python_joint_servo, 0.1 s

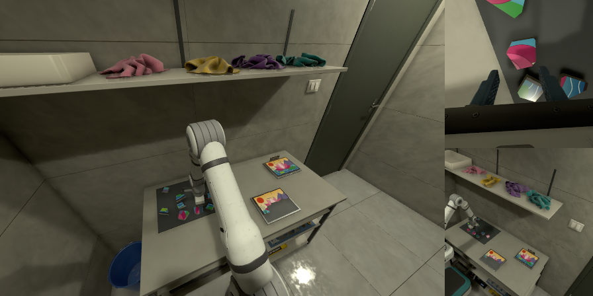R joints -3 43 114 0 23 104, 540 26 59, 0 0 -100, 98 -18 0, 57. Torso joints 484. Base. Camera 5 116 824, 76 -32 -56, -39 -92 0
arm.servo_j([-0.055, 0.758, 1.986, -0.007, 0.399, 1.818])
arm.gripper.move(0.057)
torso.move(0.484)
base.move(0.000, 0.000, 0.000)

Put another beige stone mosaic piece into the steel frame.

arm.servo_j([-0.089, 0.770, 1.954, -0.007, 0.419, 1.843])
